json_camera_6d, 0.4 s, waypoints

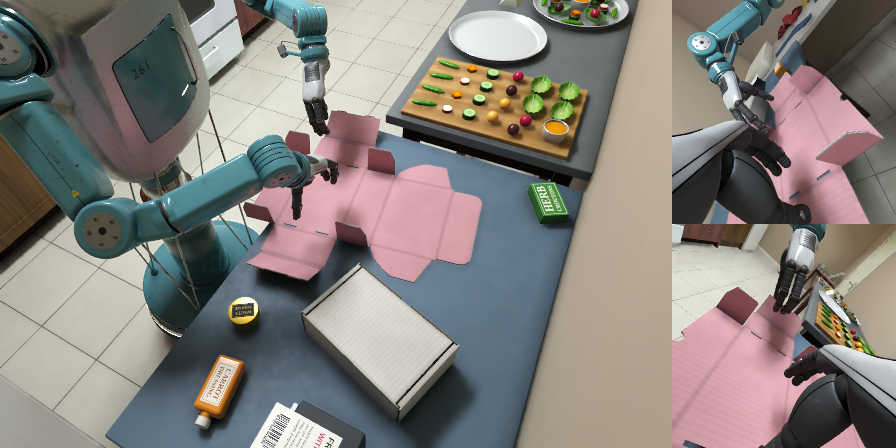R -48 -60 962, 6 61 79, 55 -68 48, 96, tips 15 -12 123, 21 106 124, 4 106 125. L -30 -243 1089, 27 67 69, 9 -73 68, 47, tips 15 -18 124, 21 -80 126, 4 -80 125. Base. Camera 790, -5 -62 -78
{"right": {"position": [-0.048, -0.060, 0.962], "rotation": [-0.834, -0.404, 0.376, 0.549, -0.681, 0.485], "gripper": 0.096, "thumb": [0.015, -0.012, 0.123], "index": [0.021, 0.106, 0.124], "middle": [0.004, 0.106, 0.125]}, "left": {"position": [-0.030, -0.243, 1.089], "rotation": [-0.958, 0.127, 0.258, 0.087, -0.727, 0.681], "gripper": 0.047, "thumb": [0.015, -0.018, 0.124], "index": [0.021, -0.080, 0.126], "middle": [0.004, -0.080, 0.125]}, "base": [0.000, 0.000, 0.000]}

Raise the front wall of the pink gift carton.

{"right": {"position": [-0.037, -0.080, 1.002], "rotation": [-0.884, -0.337, 0.325, 0.466, -0.706, 0.534], "gripper": 0.096, "thumb": [0.015, -0.012, 0.123], "index": [0.021, 0.106, 0.124], "middle": [0.004, 0.107, 0.125]}, "left": {"position": [-0.075, -0.242, 1.091], "rotation": [-0.905, 0.139, 0.402, 0.180, -0.732, 0.657], "gripper": 0.034, "thumb": [0.016, -0.026, 0.123], "index": [0.021, -0.069, 0.125], "middle": [0.004, -0.073, 0.125]}, "base": [0.000, 0.000, 0.000]}
